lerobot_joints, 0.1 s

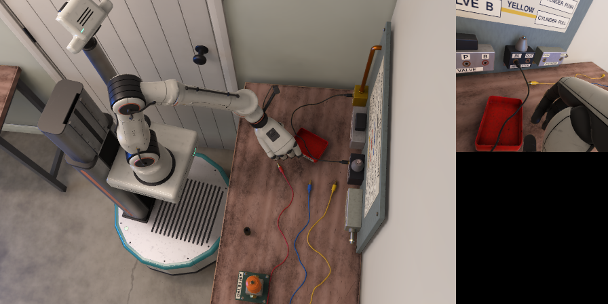R joints -31 3 128 -69 40 111, 560 191 66, 19 23 -96, 77 -63 0, 11, tips 24 43 154, 25 90 157, 9 62 105, -14 57 94, -30 55 84. Torso joints 458. Base. Camera 727 -517 1739, -21 34 -92, 95 29 -11
{"j1.pos": -30.9, "j2.pos": 2.7, "j3.pos": 128.4, "j4.pos": -69.1, "j5.pos": 40.2, "j6.pos": 111.3, "grip.pos": 8, "thumb_x.pos": 24.1, "thumb_y.pos": 43.3, "thumb_z.pos": 154.4, "index_x.pos": 24.8, "index_y.pos": 90.0, "index_z.pos": 156.6, "middle_x.pos": 9.3, "middle_y.pos": 61.7, "middle_z.pos": 105.4, "ring_x.pos": -14.2, "ring_y.pos": 57.1, "ring_z.pos": 93.9, "little_x.pos": -30.3, "little_y.pos": 55.3, "little_z.pos": 84.3, "t1.pos": 458.3, "forward.pos": 0.0, "left.pos": 0.0, "turn_left.pos": 0.0}

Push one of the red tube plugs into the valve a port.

{"j1.pos": -27.7, "j2.pos": 0.1, "j3.pos": 131.9, "j4.pos": -68.2, "j5.pos": 30.4, "j6.pos": 107.2, "grip.pos": 8, "thumb_x.pos": 24.2, "thumb_y.pos": 43.4, "thumb_z.pos": 154.4, "index_x.pos": 24.7, "index_y.pos": 89.7, "index_z.pos": 156.6, "middle_x.pos": 9.2, "middle_y.pos": 61.9, "middle_z.pos": 105.6, "ring_x.pos": -14.3, "ring_y.pos": 57.2, "ring_z.pos": 94.0, "little_x.pos": -29.9, "little_y.pos": 55.3, "little_z.pos": 83.8, "t1.pos": 458.3, "forward.pos": -0.1, "left.pos": -0.1, "turn_left.pos": 0.0}
